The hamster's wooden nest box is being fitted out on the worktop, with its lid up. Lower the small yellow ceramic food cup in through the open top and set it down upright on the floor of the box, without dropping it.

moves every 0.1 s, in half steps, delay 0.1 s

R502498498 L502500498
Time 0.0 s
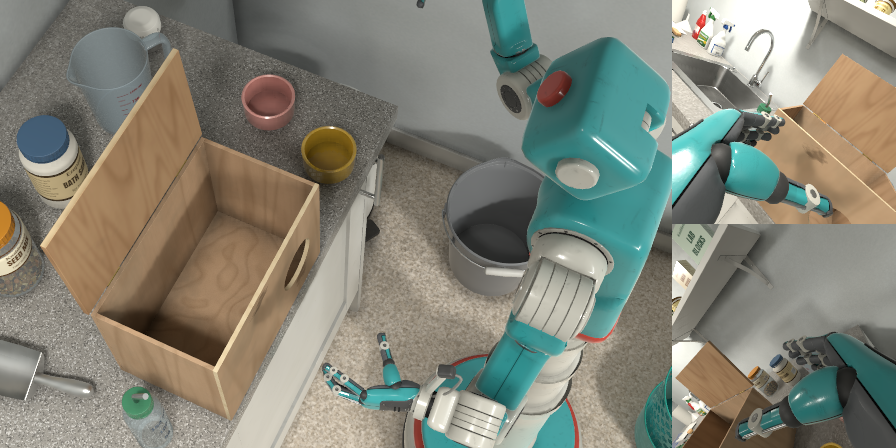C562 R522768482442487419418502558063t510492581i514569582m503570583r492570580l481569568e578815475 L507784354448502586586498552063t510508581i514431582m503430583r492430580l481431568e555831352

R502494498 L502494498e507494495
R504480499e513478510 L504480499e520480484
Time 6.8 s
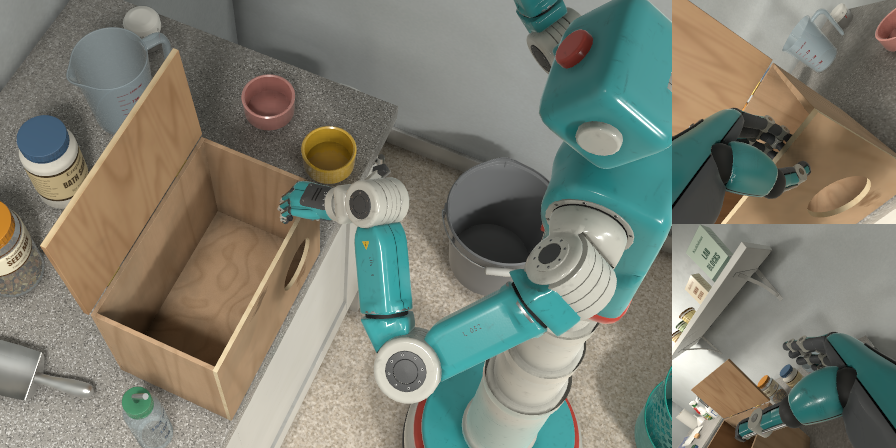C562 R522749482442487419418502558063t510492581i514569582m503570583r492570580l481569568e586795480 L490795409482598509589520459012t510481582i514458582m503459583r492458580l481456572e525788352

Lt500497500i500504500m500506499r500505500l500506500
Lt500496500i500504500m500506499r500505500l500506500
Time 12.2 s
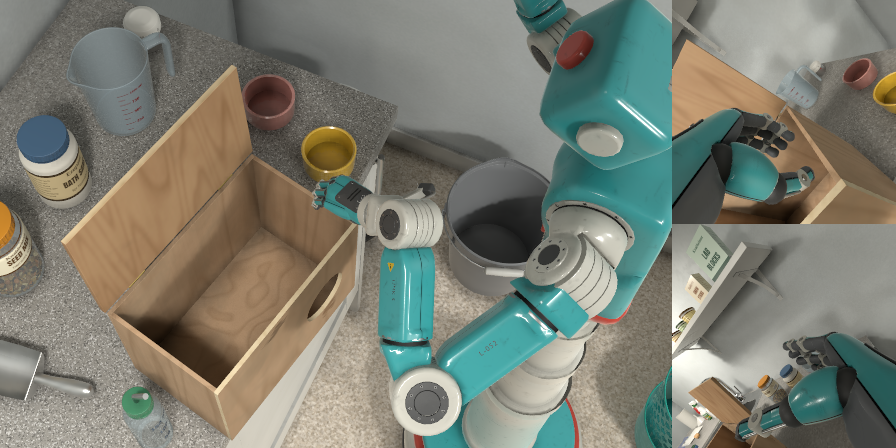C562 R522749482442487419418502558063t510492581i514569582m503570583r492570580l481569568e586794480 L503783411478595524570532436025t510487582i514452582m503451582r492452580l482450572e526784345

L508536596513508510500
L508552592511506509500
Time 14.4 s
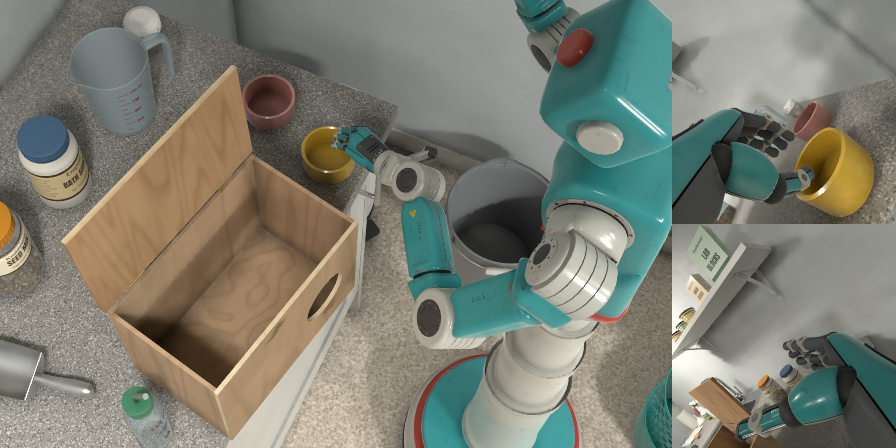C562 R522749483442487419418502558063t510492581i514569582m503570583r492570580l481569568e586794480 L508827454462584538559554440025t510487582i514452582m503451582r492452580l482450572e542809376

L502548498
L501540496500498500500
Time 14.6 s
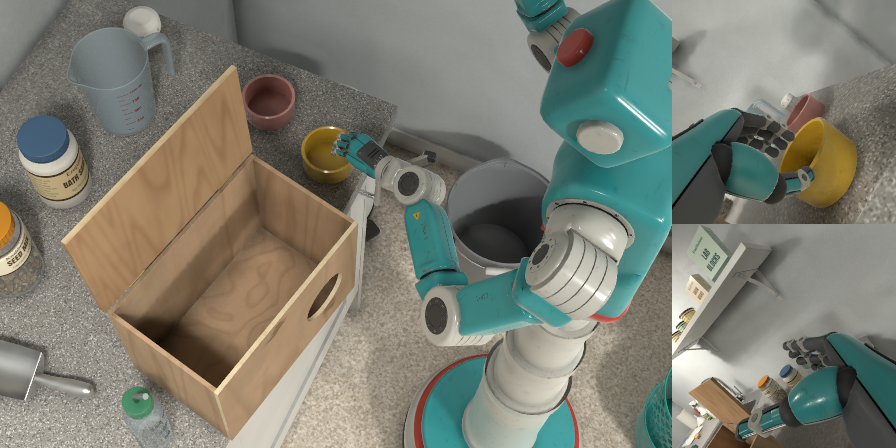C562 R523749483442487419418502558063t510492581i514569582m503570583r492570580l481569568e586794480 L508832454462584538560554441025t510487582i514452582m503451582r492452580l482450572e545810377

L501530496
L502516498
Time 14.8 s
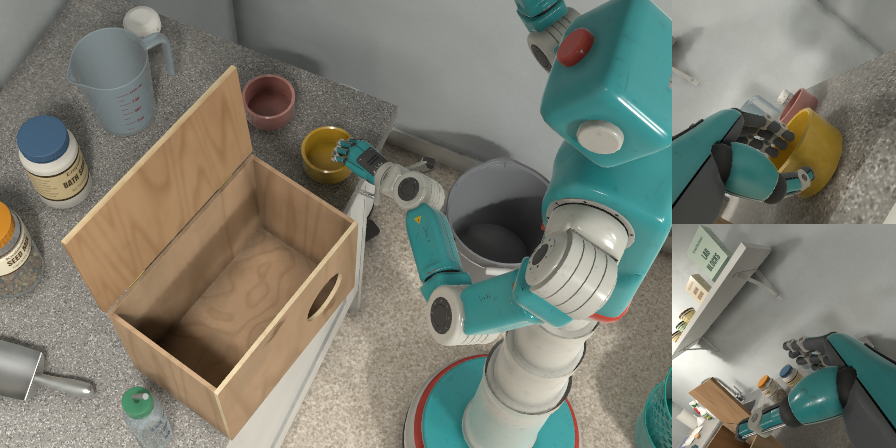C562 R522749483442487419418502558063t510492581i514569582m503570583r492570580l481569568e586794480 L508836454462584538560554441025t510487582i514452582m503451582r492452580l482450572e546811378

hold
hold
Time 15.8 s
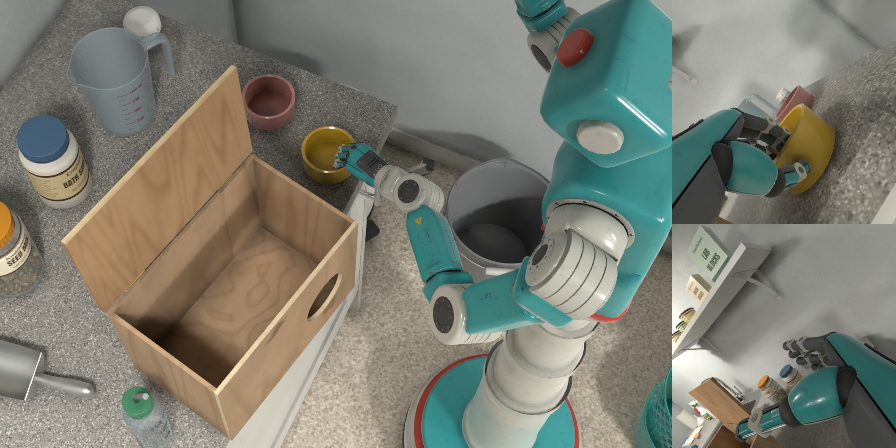C562 R522749483442487419418502558063t510492581i514569582m503570583r492570580l481569568e586794480 L508836454462584538560554441011t510480582i514459582m503460582r492461580l482459572e546811378

Lt500496500i500504500m500504500r500505500
Lt500501500m500505500r500505500
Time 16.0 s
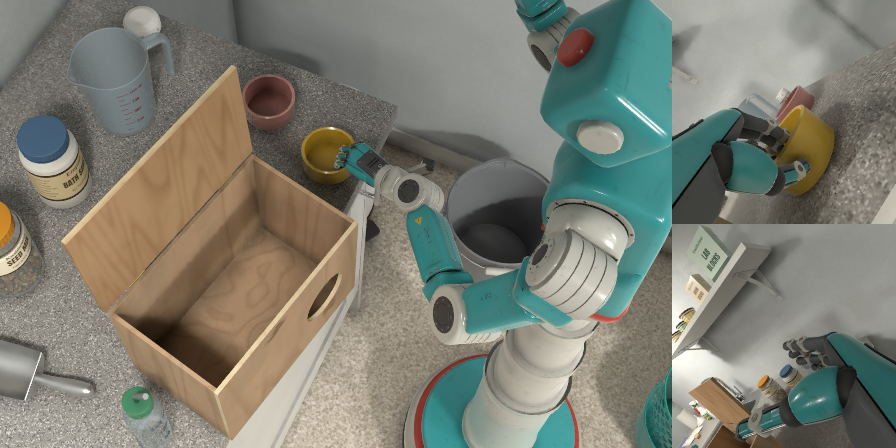C562 R522749483442487419418502558063t510492581i514569582m503570583r492570580l481569568e586794480 L508836454462584538560554441008t510479582i514460583m503462582r492464580l482458572e546811378

Li500499500m500505500
Lm500505500r500501500
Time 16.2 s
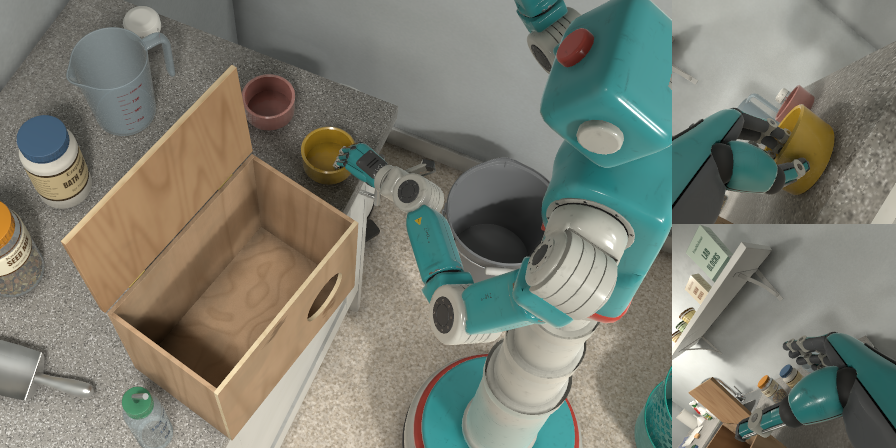C562 R522749483442487419418502558063t510492581i514569582m503570583r492570580l481569568e586794480 L508836454462584538560554441007t510480582i514461583m503465583r491466581l482458572e546811378

Lt500491498i499504499m500500499r500501499
Lt501483495i499509497m500501498r501503499l500501500
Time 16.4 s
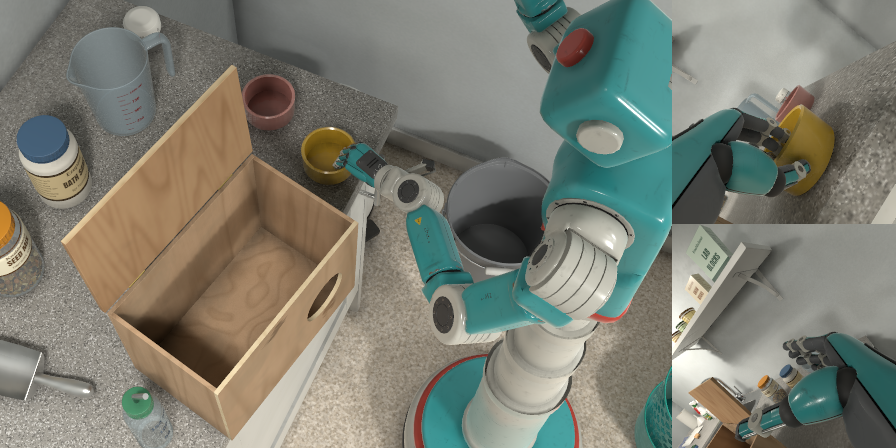C562 R522749483442487419418502558063t510492581i514569582m503570583r492570580l481569568e586794480 L508836454462584538560554441007t510480582i514460583m502466583r491466581l481458572e546811378

Lt501486496i499507498r501502499
Lt501487495i500508497m501503498r501503499
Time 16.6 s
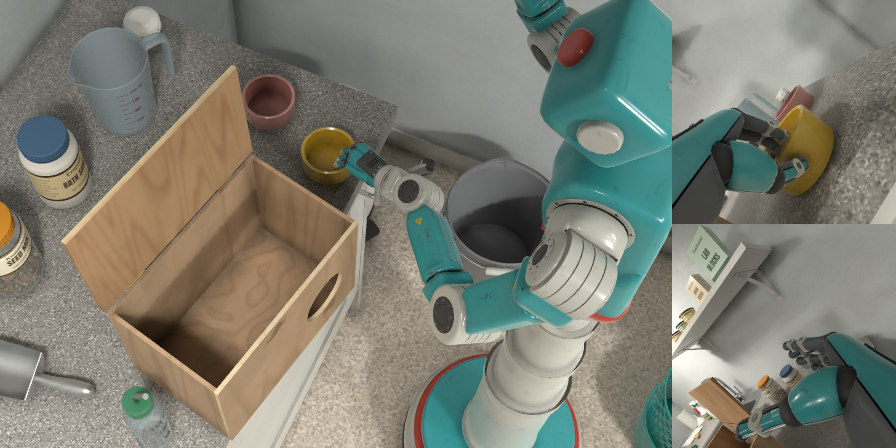C562 R522749483442487419418502558063t510492581i514569582m503570583r492570580l481569568e586794480 L508837454462584537560554441004t511477582i513461583m502465582r492466581l481458572e546811378

Lt500487495i500509497m501504498r501504498l501501500
hold
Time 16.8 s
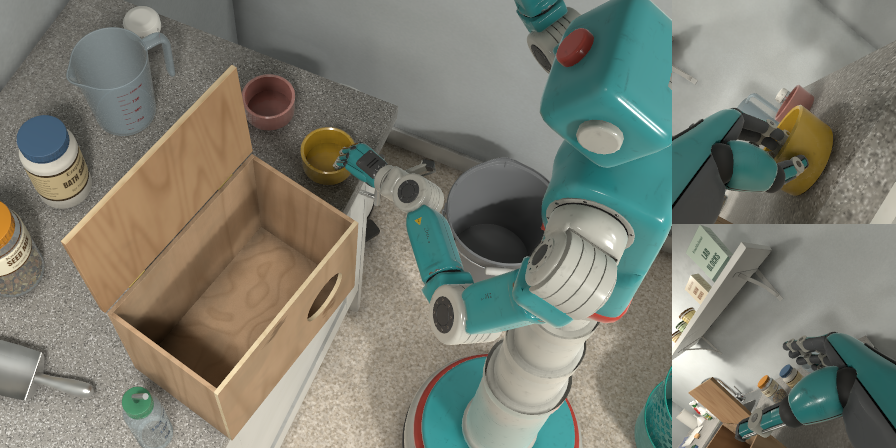C562 R522749483442487419418502558063t510492581i514569582m503570583r492570580l481569568e586794480 L508837454462585537560553441003t511477582i514461583m503465582r492466581l482458572e546811378

Ll500501500
Lr500503499
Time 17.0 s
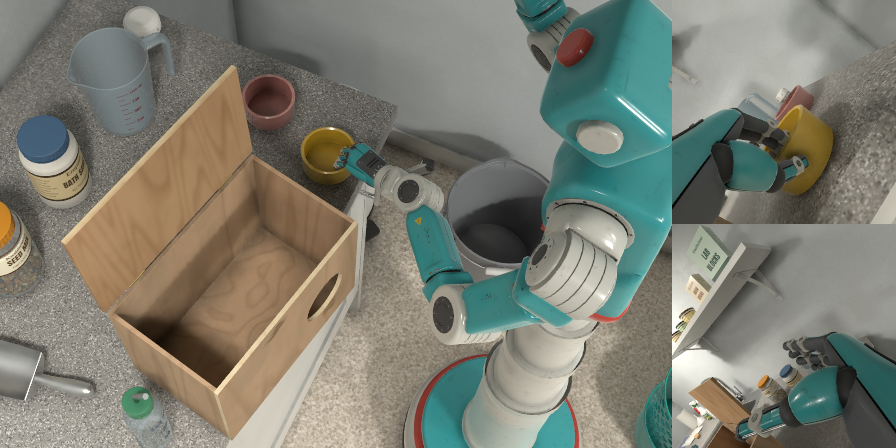C562 R522749483442487419418502558063t510492581i514569582m503570583r492570580l481569568e586794480 L508836454462584537560553441003t511477582i514462583m503466582r492467580l482459572e546811378

L501486496
L501464494502498502500
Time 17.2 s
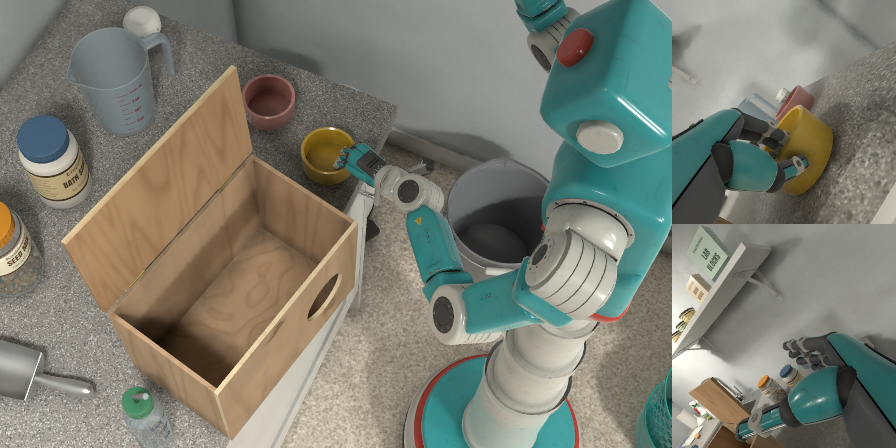C562 R522749483442487419418502558063t510492581i514569582m503570583r492570580l481569568e586794480 L508836454462585537560553441003t512477582i514462583m503466582r492467581l482459572e546811378

L503436490502496502500
L506412485503494504500e475490489
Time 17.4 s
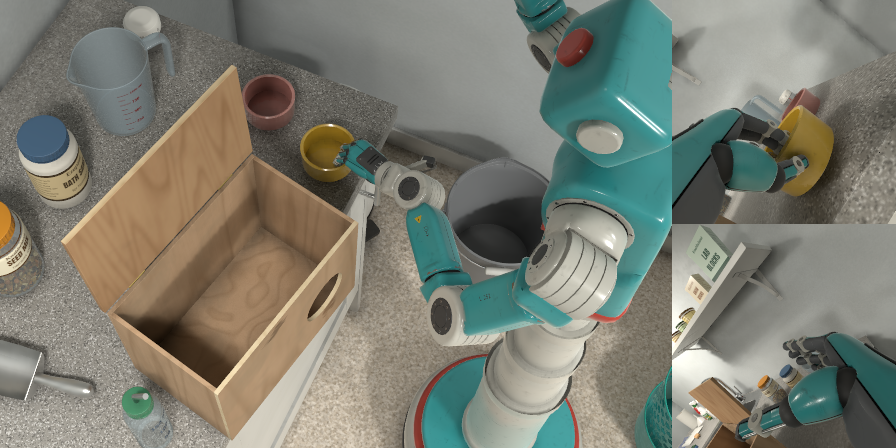C562 R522749483442487419418502558063t510492581i514569582m503570583r492570580l481569568e586794480 L508830453461584537561554442003t512477582i514462583m503466582r492467581l481459572e545811377

L507398477503490504500t499485494i500509496m500503499r501504498l500501500e475488491
L506392471505486507500t499482493i500511496e480488495
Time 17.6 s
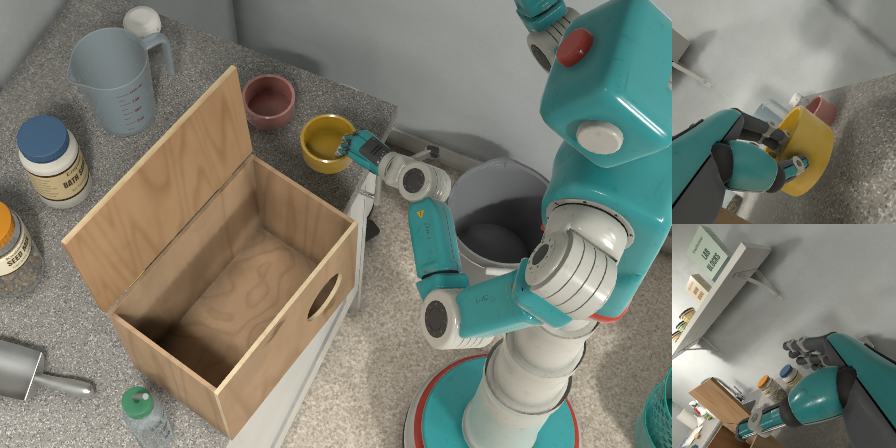C562 R522749483442487419418502558063t510492581i514569582m503570583r492570580l481569568e586795480 L508819451458583537562556445003t512477582i514462583m503466582r492467581l481459572e542809375

L505392462507482509500t499481491i500511495m500504498l501502500e484490500
L504394454507480509500t499480491
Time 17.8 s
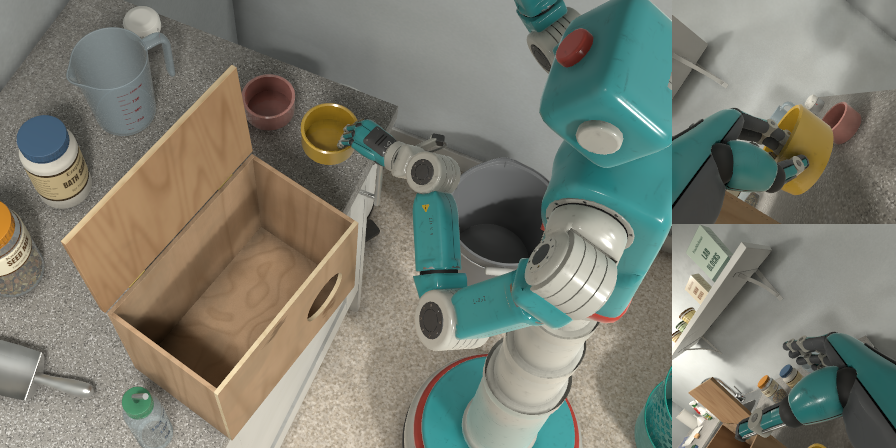C562 R522749483442487419418502558063t510492581i514569582m503570583r492570580l481569568e586794480 L509808448453581536563559450003t512477582i515462583m503466582r492467580l482459572e541808375

L501396446505476509500
L496402439505472509500m500503498l500502499
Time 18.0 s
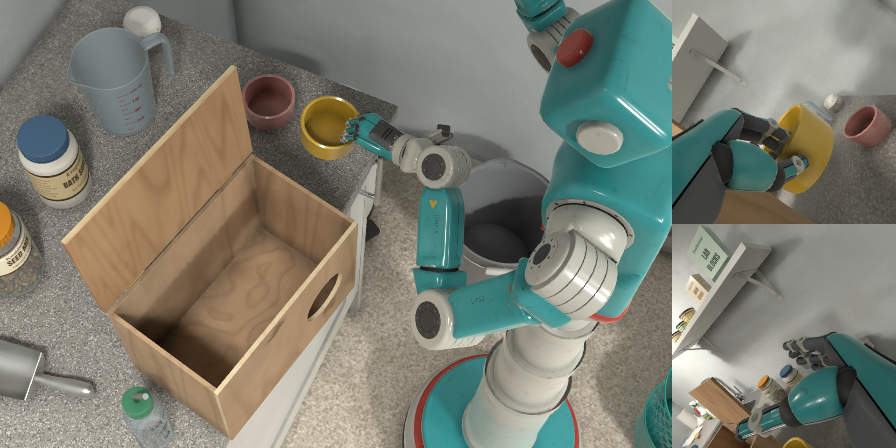C562 R522749483442487419418502558063t510492581i514569582m503570583r492570580l481569568e586795480 L508797442448579534566562457003t512477582i515463582m503466582r492467580l482459572e539807376

L487410432505468507500
L476420422503464504500
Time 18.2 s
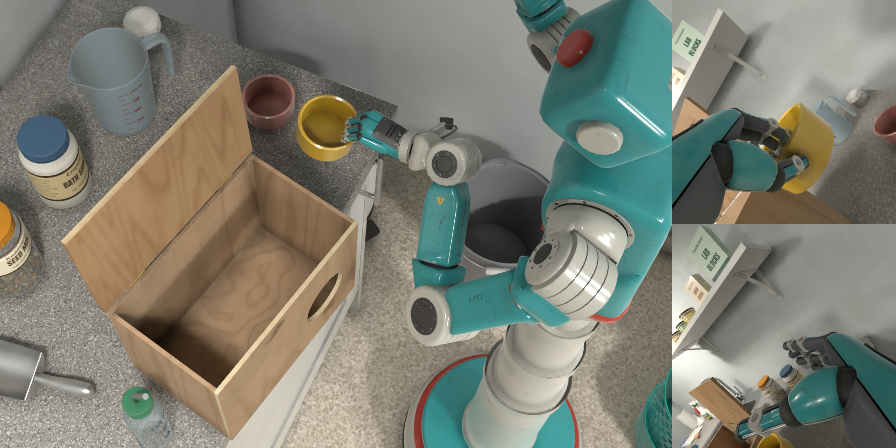C562 R522749483442487419418502558063t510492581i514569582m503570583r492570580l481569568e586795480 L507787436443577529569564465003t512477582i516463582m503466582r492467580l482460572e537806377

L468434417501462504500e468472500
L461448414500460502500
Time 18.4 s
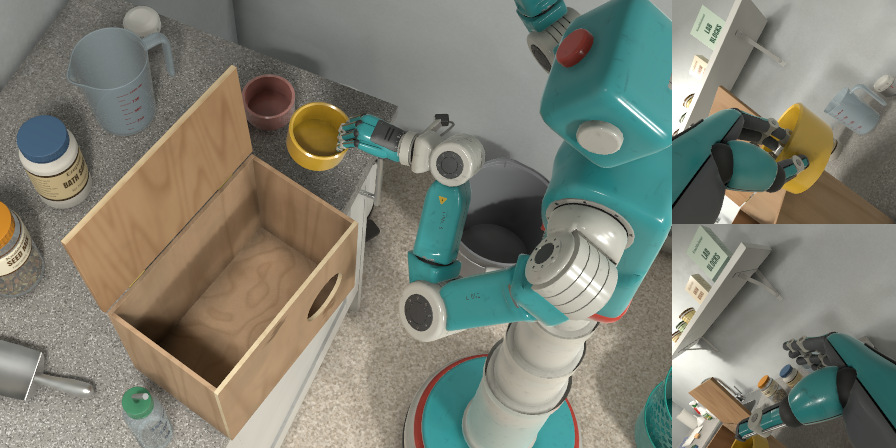C562 R522749483442487419418502558063t510492581i514569582m503570583r492570580l481569568e586794480 L503780427439576521572565475002t512477582i516463582m503466582r492467580l482460572e534803377

L454460415500460498500
L452470417499460496500
